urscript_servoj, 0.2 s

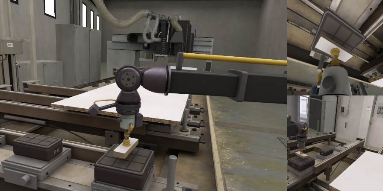R joints 27 91 152 163 0 -91 -27, 759 -359 104, 0 0 -100, 0 -100 0, 0. Torso joints 577. Camera 993 127 368, -49 -85 -21, -87 49 5
servoj([0.4682, 1.5925, 0.152, 0.163, 0.0004, -1.5926, -0.4685])
rq_move(255)
set_torso([0.577])

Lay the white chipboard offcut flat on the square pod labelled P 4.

servoj([0.4699, 1.5860, 0.152, 0.163, 0.0003, -1.5866, -0.4703])
